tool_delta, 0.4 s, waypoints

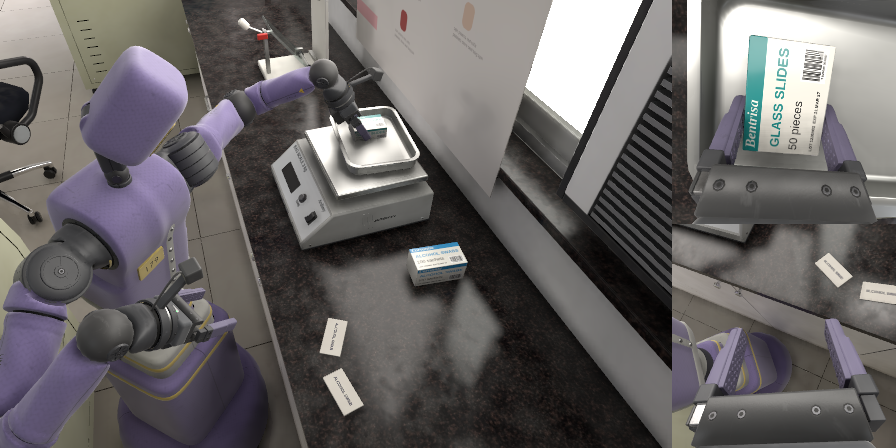R -190 620 424, 52 59 62, 73 7 -68, 68. L 66 664 987, 51 85 12, 22 0 -98, 60. Camera 819, 0 71 70, 100 0 0

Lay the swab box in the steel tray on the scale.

R500500500500500500500 L502500493500500500508
